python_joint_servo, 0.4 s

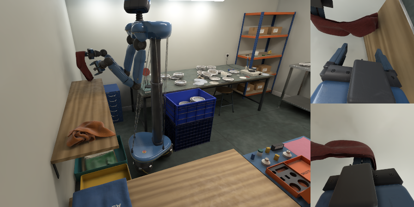R joints -9 10 135 7 -53 -101, 607 -110 1399, 97 25 3, -6 10 99, 8. L joints -2 3 140 41 -87 -115, 495 56 1284, 61 -67 -41, -28 30 -91, 87. Torso joints 840. Base. Camera 363 1708 1676, -24 -87 -44, -96 27 -2
right.servo_j([-0.155, 0.182, 2.348, 0.126, -0.929, -1.756])
right.gripper.move(0.008)
left.servo_j([-0.032, 0.056, 2.441, 0.715, -1.514, -2.010])
left.gripper.move(0.087)
torso.move(0.840)
base.move(0.000, 0.000, 0.000)

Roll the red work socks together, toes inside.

right.servo_j([-0.156, 0.190, 2.349, 0.128, -0.939, -1.822])
right.gripper.move(0.001)
